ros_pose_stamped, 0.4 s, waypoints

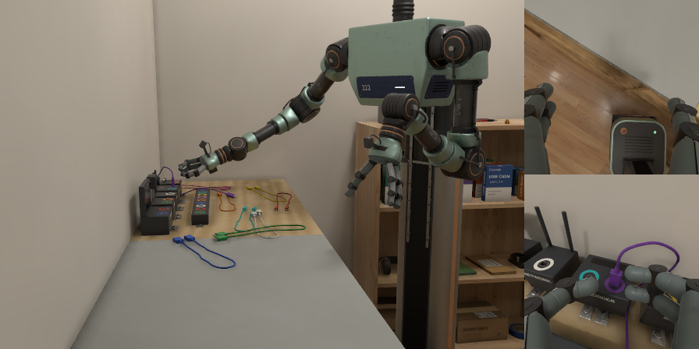R 521 -616 902, 91 -23 -34, -20 -97 12, 26, tips 0 -22 129, 12 21 131, -12 21 131. L 415 234 950, 41 0 -91, 0 -100 0, 126, tips 0 75 145, 12 -74 147, -12 -74 147. Base. Camera 1347 1129 1228, -55 -81 -17, -83 56 -1
right_pose: {position: {x: 0.5211, y: -0.6156, z: 0.9018}, orientation: {x: 0.818, y: -0.051, z: 0.563, w: 0.107}}
right_gripper: {position: 0.0263}
right_thumb: {thumb_x: 0.0000, thumb_y: -0.0221, thumb_z: 0.1292}
right_index: {index_x: 0.0115, index_y: 0.0213, index_z: 0.1306}
right_middle: {middle_x: -0.0115, middle_y: 0.0214, middle_z: 0.1307}
left_pose: {position: {x: 0.4152, y: 0.2341, z: 0.9503}, orientation: {x: -0.978, y: 0.000, z: -0.209, w: 0.001}}
left_gripper: {position: 0.1261}
left_thumb: {thumb_x: 0.0000, thumb_y: 0.0751, thumb_z: 0.1454}
left_index: {index_x: 0.0115, index_y: -0.0741, index_z: 0.1465}
left_middle: {middle_x: -0.0115, middle_y: -0.0741, middle_z: 0.1465}
base: {forward: 0.0000, left: 0.0000, turn_left: 0.000}

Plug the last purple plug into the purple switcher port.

right_pose: {position: {x: 0.5090, y: -0.6001, z: 0.9153}, orientation: {x: 0.901, y: -0.003, z: 0.433, w: -0.026}}
right_gripper: {position: 0.0266}
right_thumb: {thumb_x: 0.0000, thumb_y: -0.0220, thumb_z: 0.1292}
right_index: {index_x: 0.0115, index_y: 0.0214, index_z: 0.1302}
right_middle: {middle_x: -0.0115, middle_y: 0.0216, middle_z: 0.1306}
left_pose: {position: {x: 0.4153, y: 0.2343, z: 0.9501}, orientation: {x: -0.978, y: 0.000, z: -0.209, w: 0.001}}
base: {forward: -0.0001, left: -0.0001, turn_left: 0.000}
